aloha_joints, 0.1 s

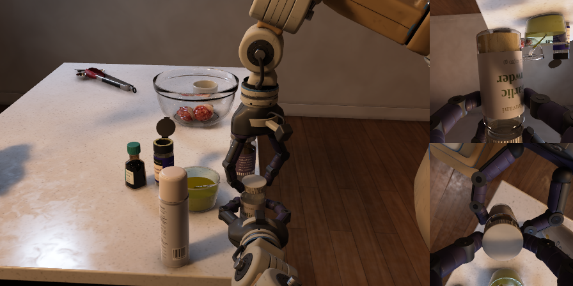R joints 115 22 -104 108 -79 20 147, 363 -176 170, 0 0 -100, 88 47 0, 35, tips 0 -25 145, 0 27 146. L joints 38 5 -56 81 -36 4 -59, 363 -173 126, 5 -99 -15, 100 5 3, 37, tips 0 28 146, 0 -25 144. Torso joints 590. Camera 386 536 581, 6 -90 -43, -100 -7 1
[0.665, 0.088, -0.982, 1.417, -0.637, 0.063, -1.032, 0.29, 0.000, 0.028, 0.146, 0.000, -0.025, 0.144, 2.001, 0.383, -1.807, 1.884, -1.381, 0.350, 2.572, 0.28, 0.000, -0.025, 0.145, 0.000, 0.027, 0.146, 0.590]

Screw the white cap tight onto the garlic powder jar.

[0.656, 0.089, -0.980, 1.430, -0.627, 0.048, -1.031, 0.18, 0.000, -0.008, 0.129, 0.000, 0.019, 0.121, 2.000, 0.383, -1.806, 1.883, -1.382, 0.348, 2.584, 0.17, 0.000, -0.021, 0.144, 0.000, 0.019, 0.144, 0.590]
